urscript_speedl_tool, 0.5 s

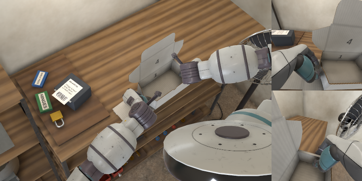R 302 1256 926, -26 92 28, 80 4 60, 3, tips 22 39 153, 30 62 154, 6 64 154. L 94 1261 771, 42 81 42, 79 -9 -61, 26, tips 22 -35 152, 30 -81 154, 6 -83 154. Base. Camera 2158, 4 84 54, 100 -5 0

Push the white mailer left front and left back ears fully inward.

speedl(in_tool([0.000, 0.000, 0.000, 0.00, 0.00, 0.00]), a=5) # right
rq_move(255) # right
set_thumb([0.000, 0.000, 0.000]) # right
set_index([0.000, 0.000, 0.000]) # right
set_middle([0.000, 0.000, 0.000]) # right
speedl(in_tool([0.092, 0.025, 0.067, 0.02, -0.05, 0.00]), a=5) # left
rq_move(206) # left
set_thumb([-0.001, 0.011, 0.002]) # left
set_index([0.000, -0.007, 0.002]) # left
set_middle([0.000, -0.003, 0.000]) # left
set_base([0.000, 0.000, 0.000])
